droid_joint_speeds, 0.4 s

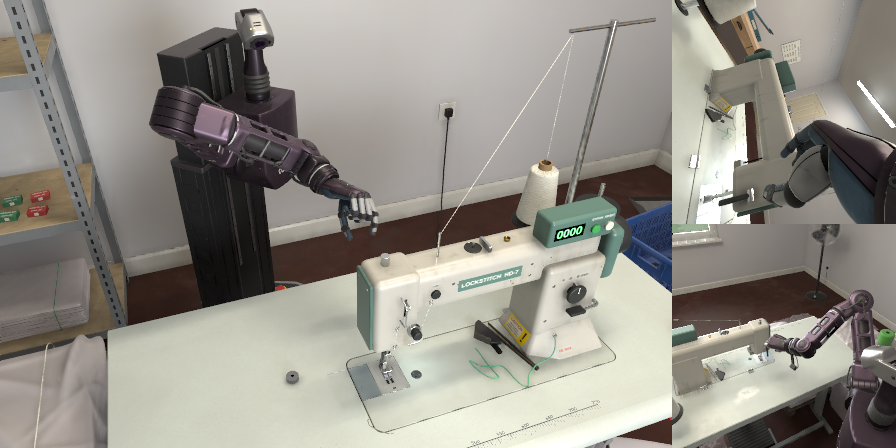R joints -12 132 11 141 -146 64 -95, 464 -290 224, 43 -50 -75, 90 15 41, 25, tips 12 14 105, 13 65 106, 5 37 63, -8 34 56, -18 33 50. Torso joints 508. Camera 839 -1115 876, -38 73 -57, 89 45 -2

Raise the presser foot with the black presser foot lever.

[0.08, -0.37, -0.30, -0.18, -0.44, -0.71, -1.12, 0.69, 0.000, 0.000, 0.000, 0.000, 0.000, 0.000, 0.000, 0.000, 0.000, 0.000, 0.000, 0.000, 0.000, 0.000, 0.000, -0.004]
